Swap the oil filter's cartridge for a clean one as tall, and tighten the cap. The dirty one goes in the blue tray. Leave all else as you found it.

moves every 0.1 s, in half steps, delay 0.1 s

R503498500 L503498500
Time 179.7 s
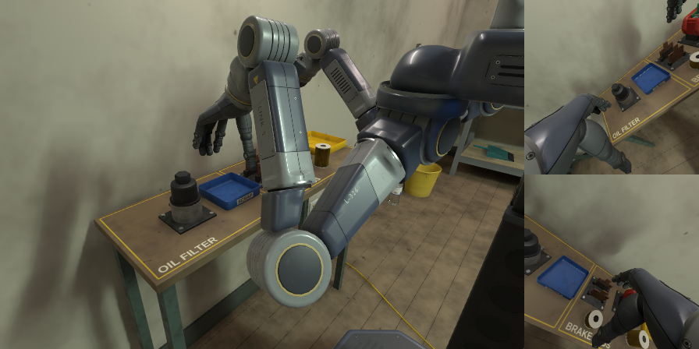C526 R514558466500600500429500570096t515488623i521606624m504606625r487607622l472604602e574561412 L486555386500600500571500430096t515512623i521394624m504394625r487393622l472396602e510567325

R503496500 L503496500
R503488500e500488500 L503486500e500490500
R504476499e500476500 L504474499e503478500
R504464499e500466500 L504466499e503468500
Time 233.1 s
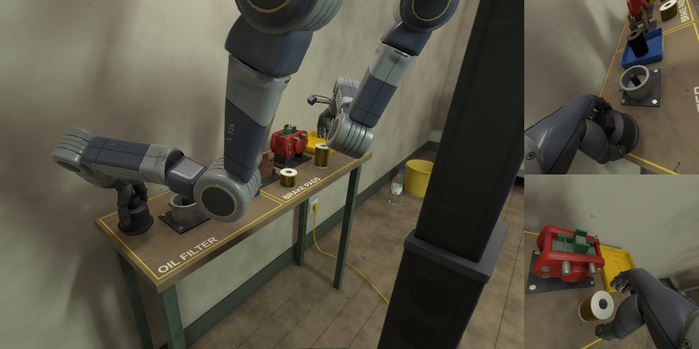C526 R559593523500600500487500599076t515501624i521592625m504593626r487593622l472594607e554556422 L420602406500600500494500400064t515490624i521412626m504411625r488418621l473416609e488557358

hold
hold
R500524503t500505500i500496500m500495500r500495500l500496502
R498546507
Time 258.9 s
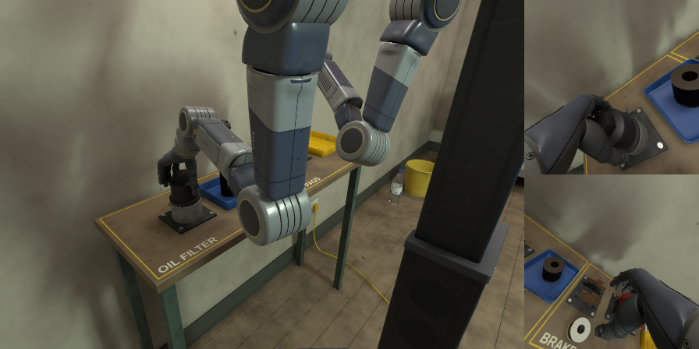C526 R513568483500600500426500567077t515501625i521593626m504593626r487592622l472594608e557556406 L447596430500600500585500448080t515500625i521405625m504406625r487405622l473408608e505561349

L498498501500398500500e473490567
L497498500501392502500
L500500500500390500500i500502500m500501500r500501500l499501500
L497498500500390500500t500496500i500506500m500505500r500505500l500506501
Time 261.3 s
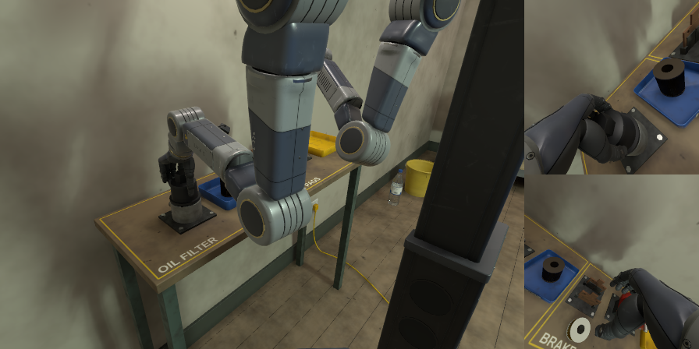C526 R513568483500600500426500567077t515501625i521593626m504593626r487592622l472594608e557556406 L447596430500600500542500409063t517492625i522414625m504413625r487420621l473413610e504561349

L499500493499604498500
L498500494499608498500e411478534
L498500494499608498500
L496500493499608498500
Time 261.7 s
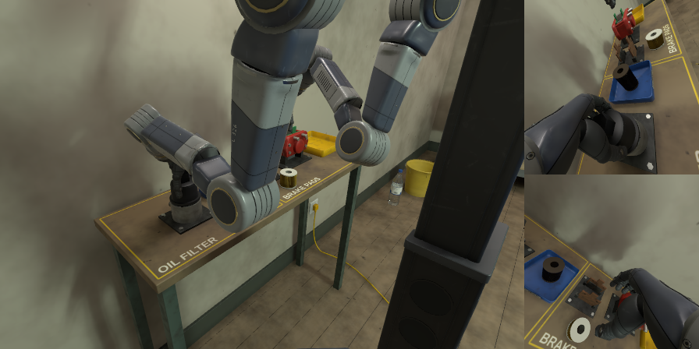C526 R513568483500600500426500567077t515501625i521593626m504593626r487592622l472594608e557556406 L447596430499600500473500404064t517493625i522414625m504413625r488420621l473413610e491559354

L496500495499608498500t499484499i499510500m500506500r500502500
L496500495499610498500t500501500i500501500m500501500r500501500l500499500
L496500495499560498500t500501500i500499500m500499500r500498500
L497500497498470501500t500503500i500497500m500497500r500497500l500497499
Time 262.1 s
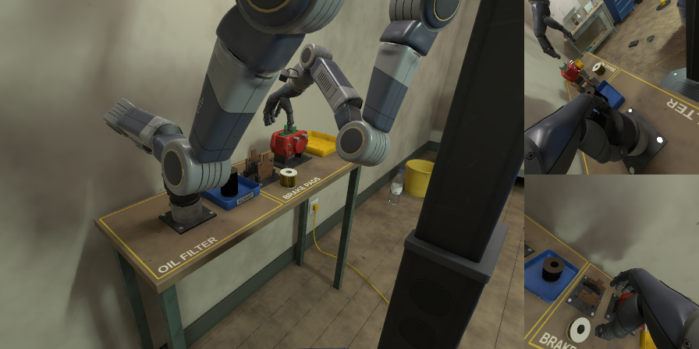C526 R513568483500600500426500567077t515501625i521593626m504593626r487592622l472594608e557556406 L446596430500600501411500455065t517493625i522413625m504413625r487420621l473412610e472548365

L502498496498410501500t499503500i500497500m500497500r500496500l500496499
L503498495500392500500t499507500i500494500m500494500r500489500l500493498
L503498497500390500500i499494500r500488500l500496498
L503498500500390500500t499504500i499496500m500496500l500497499
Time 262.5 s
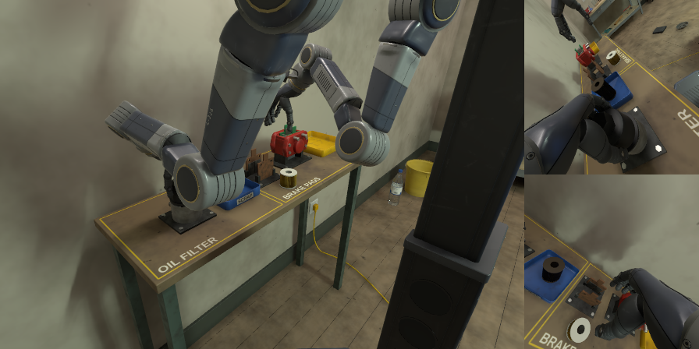C526 R513568483500600500426500567077t515501625i521593626m504593626r487592622l472594608e557556406 L446597429500600500442500419074t516497625i522408625m504408625r487415622l473408608e483555358

L503498503500392500500i499500500m500499500l500498499
L504498505501396502500m500501500l500499500
L504498505501400502500m500501500
L503498503500408500500l499498499
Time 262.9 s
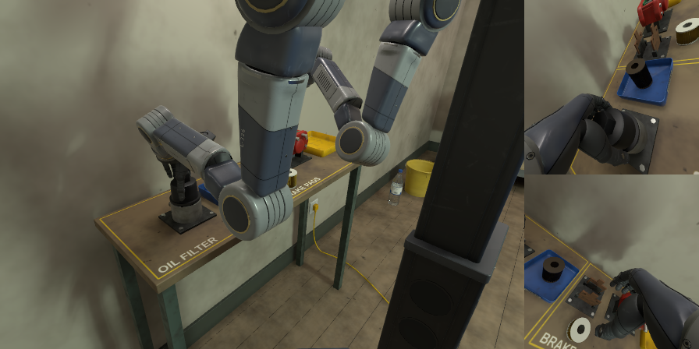C526 R513568483500600500426500567077t515501625i521593626m504593626r487592622l472594608e557556406 L446596430500600500521500402081t516501625i521405625m504405625r487406621l473406607e501561349

L501500502500412500500
L503500503501414502500
L500500503500414503500
L500498503498408501500e482496544
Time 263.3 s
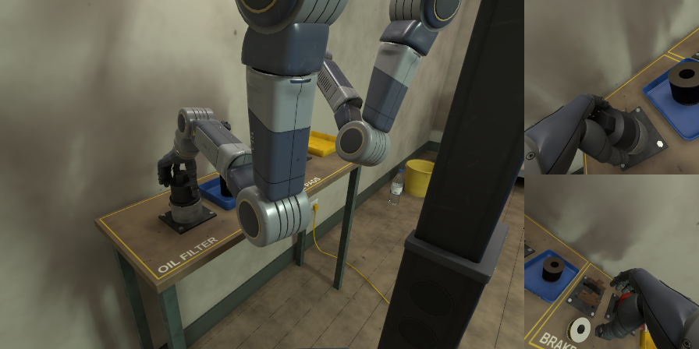C526 R513568483500600500426500567077t515501625i521593626m504593626r487592622l472594608e557556406 L447597430500600500583500445081t516501625i521406625m504406625r487406621l473407608e505561348

L498498501500400500500
L501500502500394500500
L497498500500390500500
L497498500500390500500
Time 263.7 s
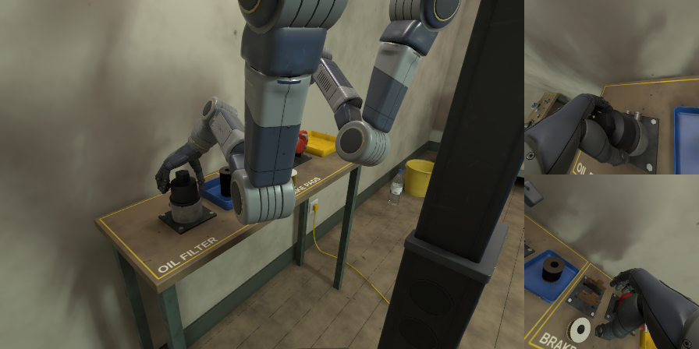C526 R513568483500600500426500567077t515501625i521593626m504593626r487592622l472594608e557556406 L446597431500600500598500519081t516501625i521406625m504406625r487406621l473408608e499558365

L499498498500390500500
L500498497500392500500t499497500i500505500m500505500r500506500l500506501
L500498497502392499500l500506501
L500498497502412499500i500505500m500505500l500505501
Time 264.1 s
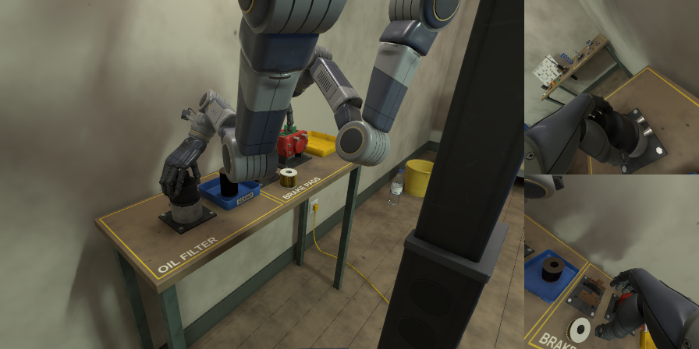C526 R513568483500600500426500567077t515501625i521593626m504593626r487592622l472594608e557556406 L445597431499600500551500586077t515500625i521408625m504408625r487408621l473412609e493547386

L502498499499458498500t500497499i500505500m500505500r500505500l499500499
L502498496500490500500i500505500m500505500r500505500l499498499
Lt500497500i500501500m499500500r500505500l499497498
Lt500494500i500499500m500499500r500505500l499496498
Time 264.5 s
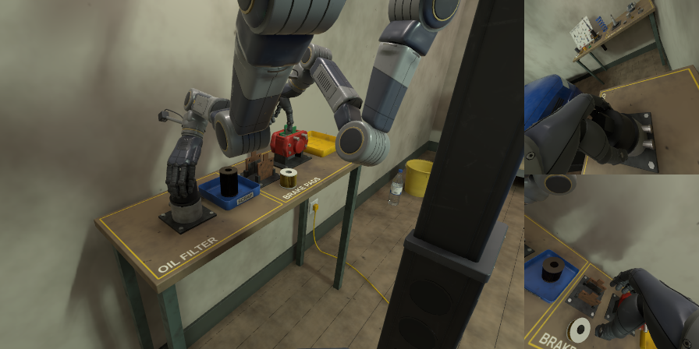C526 R513568483500600500426500567077t515501625i521593626m504593626r487592622l472594608e557556406 L445596430500600500523500597069t515497624i521412625m504412625r487414621l473418611e492544390

Lt500494500r500505500l499496498
L500500500500522500500i500503500m500502500r500501500l499492498
L500500500500564500500t500484499i500511500m500506499
L503500497500596500500t501472497i499517499m500510499r500502500l499494498
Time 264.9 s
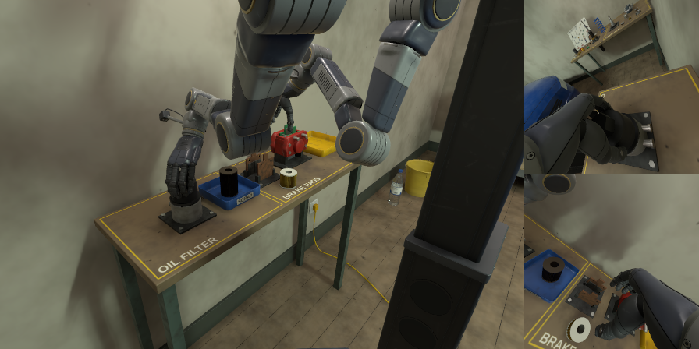C526 R513568484500600500426500567077t515501625i521593626m504593626r487592622l472594608e557556406 L445596431500600500530500595067t516494624i521411625m504411625r487419621l473416611e492545389

L505500496500608500500t501468496i499518499m501510499r501505500l500499500
L505500496498608501500t501466495i499520499m501512499
L505500496498608501500i500520498l500502501
L505500496500608500500t499467494l500501500
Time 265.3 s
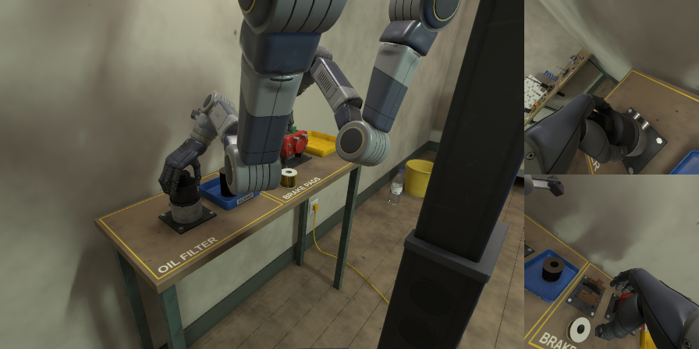C526 R513568483500600500426500567077t515501625i521593626m504593626r487592622l472594608e557556406 L446597431500600500593500537063t517492625i521414626m504413625r488420622l473411609e499558365

L503500495500608500500t498467494
L503500495500604500500
L502500493500596500500
L502500493500588500500
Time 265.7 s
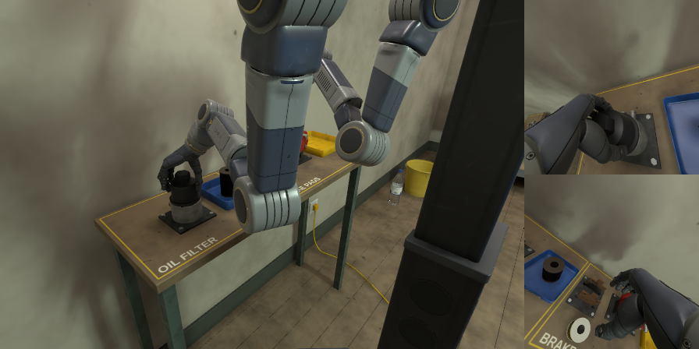C526 R513568483500600500426500567077t515501625i521593626m504593626r487592622l472594608e557556406 L447597431500600500591499458063t517492625i522414626m504413626r488419622l473415610e505561349

L500500494500586500500
L499500493500586500500
L499500493500590500500
L498500494500596500500
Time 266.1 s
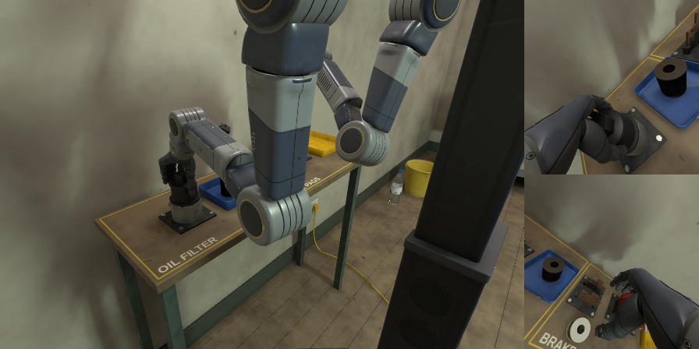C526 R513568483500600500426500567077t515501625i521593626m504593626r487592622l472594608e557556406 L447597430499600499545500411063t517491625i522413625m504412626r488419622l473416610e505561349

L498500494500602497500e432488532
L496500493500606497500
L495500494499608498500
L496500495499608498500
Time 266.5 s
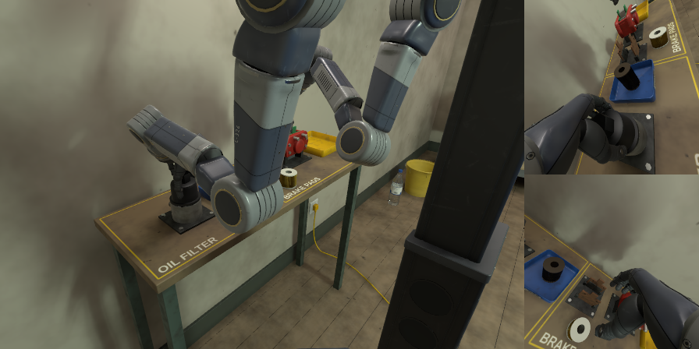C526 R513568483500600500426500567077t515501625i521593626m504593626r487592622l472594608e557556406 L447597430499600500468499405063t516492625i522414625m504413626r488419622l473416610e488557357

L495500497499608498500t498480498i499512499m500507499r500503500l499497499
L495500497499608498500t500496500i500502500m500501500r500501500l500499500
L495500497499574498500t500501500i500499500m500499500r500499500
L499500498499488498500t500502500i500498500m500498500r500497500l500497499
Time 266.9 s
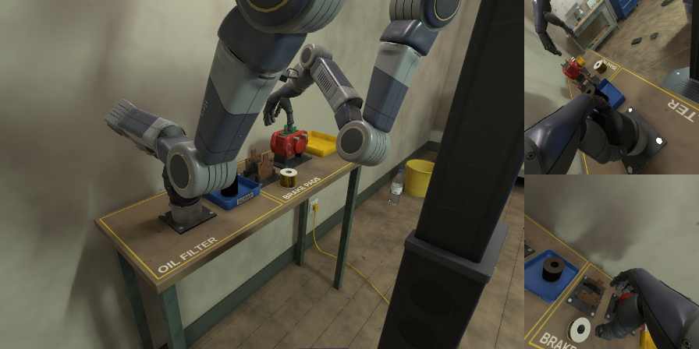C526 R513568483500600500426500567077t515501625i521593626m504593626r487592622l472594608e557556406 L446597429499600500413499451064t516492625i522413625m504412626r488419622l473416611e474549365

L502500499500418500500t499504500i500497500m500497500r500496500l500496499
L502498496500394500500t499508500i500495500m500494500r500491500l500493498
L503496497500390500500t499509500i499492500m500493500r500489500l499491497
L503496500500390500500t499505500i499494500m500496500
